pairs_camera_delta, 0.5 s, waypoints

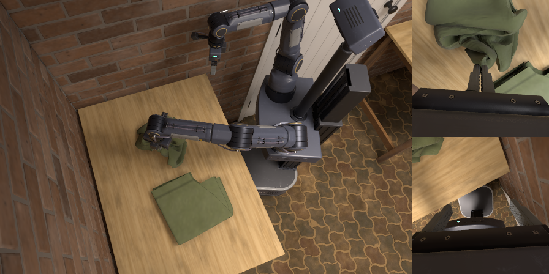R 33 -336 1376, -6 39 92, 4 -92 39, 110. L -208 41 1381, -9 37 92, 93 37 -5, 3. Base. Camera 1448, 6 -39 -92

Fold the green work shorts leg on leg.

R: position x=+0 y=+0 z=+0 | L: position x=+15 y=-34 z=-49 rotation rx=+3.1 ry=-5.8 rz=+2.6 grip=-3
